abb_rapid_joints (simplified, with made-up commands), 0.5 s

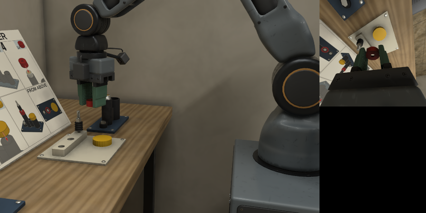R joints 4 25 99 0 56 -77, 522 -28 113, 0 1 -100, -96 29 0, 31. Torso joints 487. Camera 186 741 318, 21 -94 -25, -97 -22 3
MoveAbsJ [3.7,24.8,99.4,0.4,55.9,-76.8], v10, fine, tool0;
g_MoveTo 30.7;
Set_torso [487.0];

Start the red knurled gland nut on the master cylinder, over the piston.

MoveAbsJ [15.2,27.9,90.4,0.4,61.8,-142.2], v300, fine, tool0;
g_MoveTo 0.3;
